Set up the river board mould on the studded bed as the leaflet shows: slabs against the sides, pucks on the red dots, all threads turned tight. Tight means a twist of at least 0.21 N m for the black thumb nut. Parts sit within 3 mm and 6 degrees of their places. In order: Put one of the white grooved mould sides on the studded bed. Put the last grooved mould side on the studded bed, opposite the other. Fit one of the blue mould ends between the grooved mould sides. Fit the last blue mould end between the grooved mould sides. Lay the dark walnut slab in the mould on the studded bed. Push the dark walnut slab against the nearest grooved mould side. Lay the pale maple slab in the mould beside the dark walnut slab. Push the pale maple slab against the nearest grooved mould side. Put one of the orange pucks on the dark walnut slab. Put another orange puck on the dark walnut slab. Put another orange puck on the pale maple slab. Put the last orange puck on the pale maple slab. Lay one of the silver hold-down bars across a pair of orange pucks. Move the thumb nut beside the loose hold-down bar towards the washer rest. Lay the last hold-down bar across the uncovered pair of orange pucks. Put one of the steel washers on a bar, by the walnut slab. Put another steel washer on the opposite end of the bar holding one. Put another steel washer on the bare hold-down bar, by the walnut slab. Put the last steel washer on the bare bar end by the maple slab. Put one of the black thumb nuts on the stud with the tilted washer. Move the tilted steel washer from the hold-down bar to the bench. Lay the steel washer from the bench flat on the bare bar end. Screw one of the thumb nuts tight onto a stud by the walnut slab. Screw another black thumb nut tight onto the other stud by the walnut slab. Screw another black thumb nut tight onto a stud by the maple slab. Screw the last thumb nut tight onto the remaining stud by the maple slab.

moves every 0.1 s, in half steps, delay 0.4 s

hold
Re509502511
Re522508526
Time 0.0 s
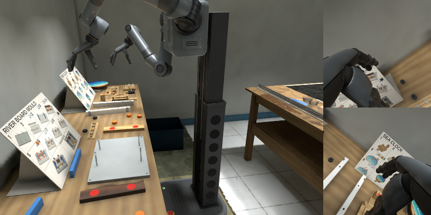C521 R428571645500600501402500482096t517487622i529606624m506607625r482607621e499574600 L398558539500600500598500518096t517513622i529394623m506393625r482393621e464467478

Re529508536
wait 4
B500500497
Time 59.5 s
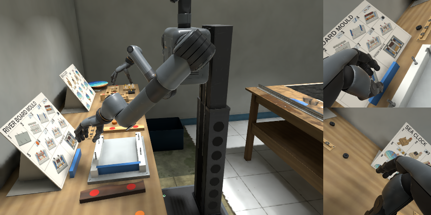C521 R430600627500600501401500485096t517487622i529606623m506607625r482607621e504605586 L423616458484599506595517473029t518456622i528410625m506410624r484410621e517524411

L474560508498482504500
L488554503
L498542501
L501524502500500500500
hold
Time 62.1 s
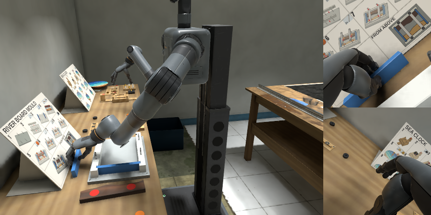C521 R430600627500600501401500485096t517487622i529606623m506607625r482607621e504605586 L409644462478598499597522506007t522445616i527418626m506423626r485426622e499549417

Lt497478483m500509498r501515495
hold
L499502498
hold
L500496500t503479484r500500501
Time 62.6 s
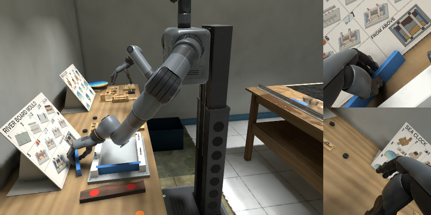C521 R430600627500600501401500485096t517487622i529606623m506607625r482607621e504605586 L409643462478598499597522506007t523446616i527419626m506426626r486433621e499549417

L500474500t502479484
L500444500t501479484r500501500
L499412503t499479484r500505498
L502392506500504500500t499479484r501508497e518428483
L505392518500520500500t499479484m500511497r501510496e522424486
L509410532500538500500e525432491
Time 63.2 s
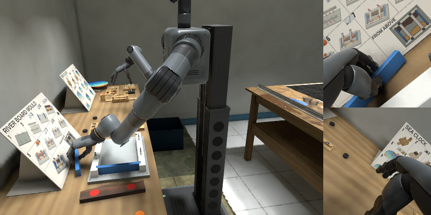C521 R430600627500600501401500485096t517487622i529606623m506607625r482607621e504605586 L409640462478598499597522506006t523445615i527418626m506425627r485430622e500545416

L512444547500550500500
L516476561500554500500
L520492563500556500500
L522498559500556500500
L529500555500556500500
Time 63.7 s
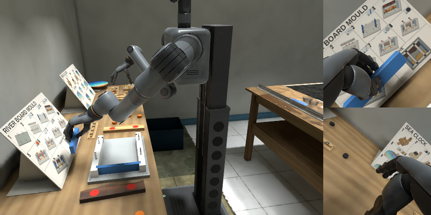C521 R430600627500600501401500485096t517487622i529606623m506607625r482607621e504605586 L410614467478598503597522487007t521445615i527419626m506425627r485429621e505528413

L534500552500556500500
L540500546500556500500
L544500541500556500500
L549502535500556500500
L553502530499554498500e486496504
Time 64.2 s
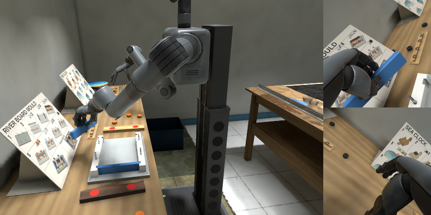C521 R430600627500600501401500485096t517487622i529606623m506607625r482607621e504605586 L417613484483598513577522439007t521445615i527419626m506425626r485429621e502526414

L560500525499554498500e486500507
L566504521501556497500e488496503
L566516516502554499500e483502507
L561532512499548498500e480512506
L539550508499532498500e475526509
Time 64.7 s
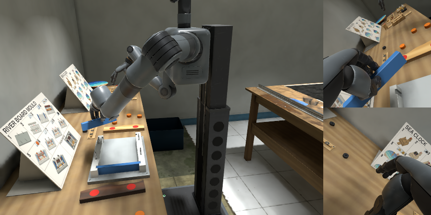C521 R430600627500600501401500485096t517487622i529606623m506607625r482607621e505604586 L430612494491598520536522409007t521445615i527419626m506425626r485429621e498524416

L518562502499518498500
L508558502
L501542502500502500500
L500522500
hold
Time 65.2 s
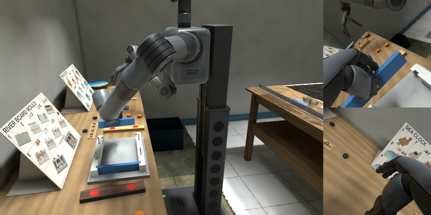C521 R430601627500600501401500485096t517487622i529606623m506607625r482607621e504605586 L445621498500598522497522402007t521445615i527419626m506425626r485429621e492529418

hold
L501500502
L499504503500502500500
L499506506500506500500
L497506507499506498500
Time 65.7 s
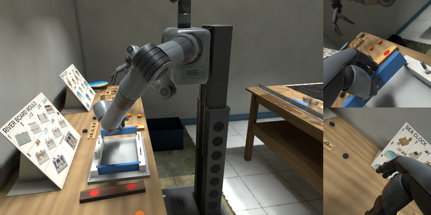C521 R430600627500600501401500485096t517487622i529606623m506607625r482607621e504605586 L445628498501598522495522402007t521445615i527419626m506425626r485429621e490532419

L497508507499504498500
L499510506
L500510500
L499510498
L500510500
